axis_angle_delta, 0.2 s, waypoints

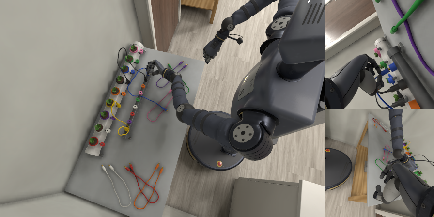R 307 -279 140, 0 0 -100, 34 94 0, 12, tips 18 28 107, 18 66 108, 6 44 74, -10 41 66, -21 39 60. L 665 -79 101, 87 46 -17, -46 89 -1, 0, tips 16 -36 106, 19 -52 109, 6 -44 67, -10 -41 60, -21 -41 54. Base. Camera 251 413 1106, 19 -28 -94, -90 -42 -5

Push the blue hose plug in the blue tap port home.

right position: 0.1 0.0 0.0; rotation: -0.07 1.00 -0.06 0.1; gripper: 1.1; thumb: 0.0 0.0 0.0; index: 0.0 0.0 0.0; middle: 0.0 0.0 0.0; ring: 0.0 0.0 0.0; little: 0.0 0.0 0.0
left position: -0.5 0.1 -1.4; rotation: 0.23 0.97 0.10 0.6; thumb: 0.3 -1.3 -0.7; index: 0.2 1.3 -0.9; middle: 0.0 -0.1 -0.1; ring: 0.0 -0.1 -0.1; little: 0.1 0.0 0.0
base: 0.0 0.0 0.0
